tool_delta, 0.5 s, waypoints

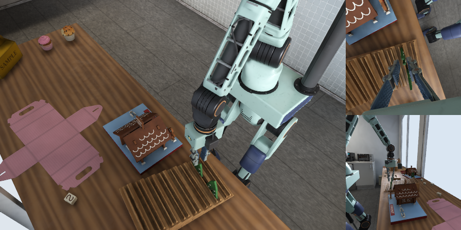R 90 755 419, 0 100 0, 87 0 49, 22. Base. Camera 1690, 0 78 62, 100 0 0

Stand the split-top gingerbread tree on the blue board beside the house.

R499500532500500500500 B500500500
